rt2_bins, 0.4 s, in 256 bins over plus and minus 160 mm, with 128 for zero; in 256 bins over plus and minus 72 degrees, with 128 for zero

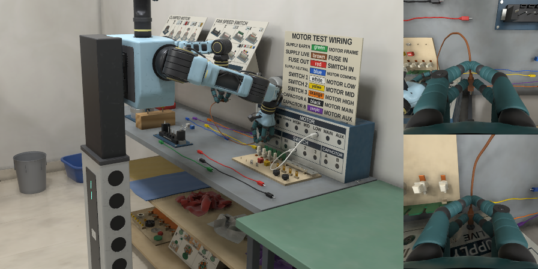R 561 -38 863, -1 28 -96, -3 96 28, 0, tips 19 -4 131, 19 6 132, -19 10 130, -19 -11 130. L 456 112 1019, 0 0 -100, 0 100 0, 0, tips 19 3 131, 19 -6 131, -19 -10 130, -19 11 130. Base. Camera -653 -1585 1437, 49 83 -27, 86 -51 1

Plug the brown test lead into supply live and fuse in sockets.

0 138 128 127 128 128 128 255 128 128 128 128 128 128 128 128 128 128 128 128 128 128 128 128 128 128 255 128 128 128 128 128 128 128 128 128 128 128 128 128 128 128
